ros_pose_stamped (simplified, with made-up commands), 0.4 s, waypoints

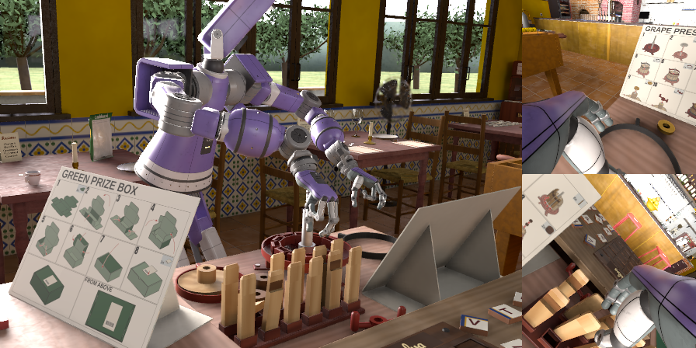R 616 -259 213, -2 -19 -98, 98 -20 2, 31, tips 15 24 125, 24 70 126, 7 70 126, -10 40 66. L 502 298 133, 29 -50 -82, -87 -50 0, 68, tips 15 -5 125, 24 -88 125, 6 -88 125, -10 -41 65. Base. Camera 1192 -1328 616, -56 80 -22, 82 58 3
right_pose: {position: {x: 0.6160, y: -0.2587, z: 0.2135}, orientation: {x: 0.771, y: 0.630, z: -0.069, w: 0.070}}
right_gripper: {position: 0.0306}
right_thumb: {thumb_x: 0.0153, thumb_y: 0.0240, thumb_z: 0.1246}
right_index: {index_x: 0.0240, index_y: 0.0696, index_z: 0.1256}
right_middle: {middle_x: 0.0065, middle_y: 0.0696, middle_z: 0.1256}
right_ring: {ring_x: -0.0101, ring_y: 0.0397, ring_z: 0.0658}
left_pose: {position: {x: 0.5020, y: 0.2984, z: 0.1329}, orientation: {x: 0.825, y: -0.477, z: 0.261, w: 0.152}}
left_gripper: {position: 0.0683}
left_thumb: {thumb_x: 0.0147, thumb_y: -0.0050, thumb_z: 0.1246}
left_index: {index_x: 0.0240, index_y: -0.0883, index_z: 0.1255}
left_middle: {middle_x: 0.0060, middle_y: -0.0883, middle_z: 0.1253}
left_ring: {ring_x: -0.0100, ring_y: -0.0407, ring_z: 0.0654}
base: {forward: 0.0000, left: 0.0000, turn_left: 0.000}

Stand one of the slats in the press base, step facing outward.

right_pose: {position: {x: 0.5969, y: -0.3085, z: 0.2055}, orientation: {x: 0.810, y: 0.582, z: -0.059, w: 0.043}}
right_gripper: {position: 0.0309}
right_thumb: {thumb_x: 0.0155, thumb_y: 0.0240, thumb_z: 0.1247}
right_index: {index_x: 0.0248, index_y: 0.0705, index_z: 0.1261}
right_middle: {middle_x: 0.0066, middle_y: 0.0697, middle_z: 0.1259}
right_ring: {ring_x: -0.0100, ring_y: 0.0397, ring_z: 0.0659}
left_pose: {position: {x: 0.5021, y: 0.2986, z: 0.1333}, orientation: {x: 0.825, y: -0.477, z: 0.261, w: 0.152}}
left_gripper: {position: 0.0684}
left_thumb: {thumb_x: 0.0148, thumb_y: -0.0046, thumb_z: 0.1246}
left_index: {index_x: 0.0240, index_y: -0.0884, index_z: 0.1255}
left_middle: {middle_x: 0.0060, middle_y: -0.0888, middle_z: 0.1253}
left_ring: {ring_x: -0.0100, ring_y: -0.0408, ring_z: 0.0651}
